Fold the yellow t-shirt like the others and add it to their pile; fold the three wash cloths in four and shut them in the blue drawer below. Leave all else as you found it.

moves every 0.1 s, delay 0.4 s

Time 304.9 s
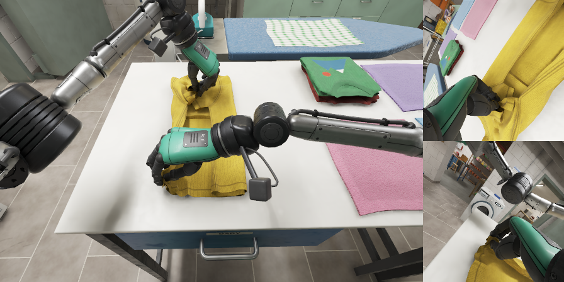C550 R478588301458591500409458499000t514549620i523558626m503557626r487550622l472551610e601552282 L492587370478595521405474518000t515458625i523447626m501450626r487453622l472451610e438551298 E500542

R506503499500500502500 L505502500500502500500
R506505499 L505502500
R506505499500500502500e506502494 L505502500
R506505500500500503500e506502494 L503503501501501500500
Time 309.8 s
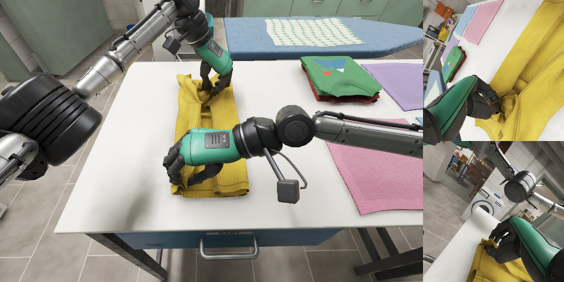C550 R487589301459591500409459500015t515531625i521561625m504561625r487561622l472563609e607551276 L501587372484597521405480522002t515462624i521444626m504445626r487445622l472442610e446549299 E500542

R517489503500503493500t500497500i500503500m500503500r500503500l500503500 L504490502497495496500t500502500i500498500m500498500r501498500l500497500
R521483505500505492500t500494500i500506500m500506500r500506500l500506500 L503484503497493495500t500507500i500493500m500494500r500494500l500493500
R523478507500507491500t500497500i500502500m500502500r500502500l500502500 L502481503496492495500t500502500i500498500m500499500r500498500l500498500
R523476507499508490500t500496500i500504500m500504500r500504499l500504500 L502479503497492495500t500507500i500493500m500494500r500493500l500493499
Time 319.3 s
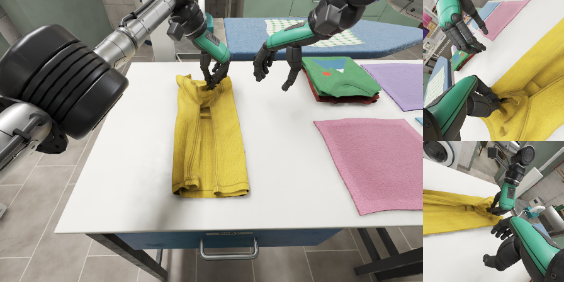C550 R536569356500600500423500564050t515514624i521580625m504579625r487580622l472582610e608533278 L501585377488599507401487506000t516459625i522451625m506451626r487453622l472452609e460535299 E500542

L505503501e495505501
Re500496500 Le494505501
hold
hold
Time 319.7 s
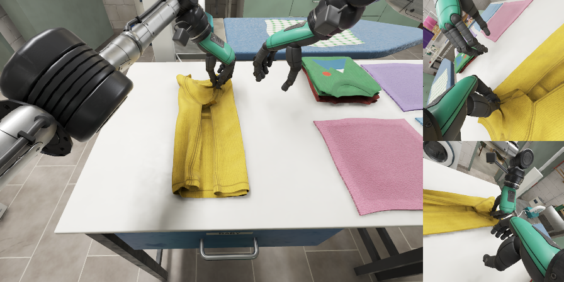C550 R536569356500600500423500564050t515514624i521580625m504579625r487580622l472582610e608533278 L505587377492599510401491506000t516459625i522451625m506451626r487453622l472452609e461536299 E500542

hold
L501500500500499498500t505461478l500499500
L502500500499498497500t503469485i497517492m499510494r500499500l500498500
L503500500499498495500t501489495i499502498m499499498r500493500l500493500
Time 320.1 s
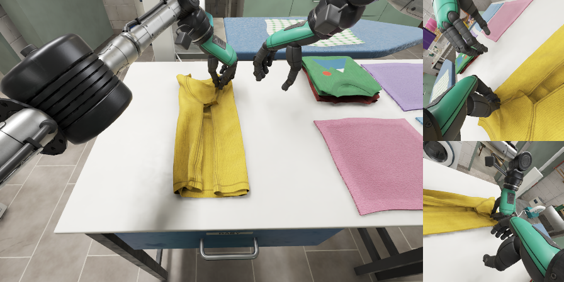C550 R536569356500600500423500564050t515514624i521580625m504579625r487580622l472582610e609532278 L506587378493599511400493506000t516459625i522451625m506451626r487453622l472452609e460537299 E500542

L505499500499498494500t500498499i499498500m499498499r500495500l500495500
L505500500498497494500t500505500i499492500m500492499r500492500l500493500
L507500499498497494500t500504500i499496499m499495499r500497500l500497500
L508499499498497494500t500509500i499491499m500490499r500493500l500493500
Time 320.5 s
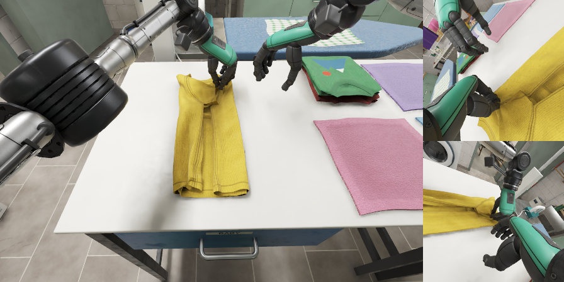C550 R536569356500600500423500564050t515514624i521580625m504579625r487580622l472582610e608532278 L507588378495599510400495505000t516459625i522451625m505451626r487453622l472451609e458538299 E500542

L508499500499497494500t500503500i500497500m500497500r500497500l500496500
L507499500499497496500t500507500i500494500m500494500r500492500l500493500e495501501
L505499500498496497500t500503500m500497500r500495500e494500500
L501495500498495498500t500508500i500492500m500492500r500491500l500491500e489501501
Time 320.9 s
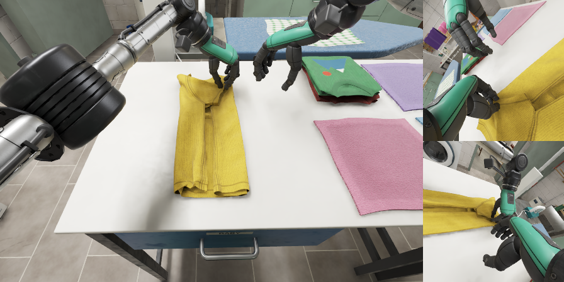C550 R536569356500600500423500564050t515514624i521580625m504579625r487580622l472582610e608532278 L509588378503600508400503501003t515462624i521444625m504444625r487445622l472443609e457540299 E500542

L500492498498495499500t500503500i500497501m500498501r500497500l500496500
L497487497498494500500t500507500i500494501m500494501r500493500l500493500
L496483497498493500500t500503500i500498500m500498500r500498500l500497500
L495480497498492499500t500508500i500493500m500493500r500493500l501493500
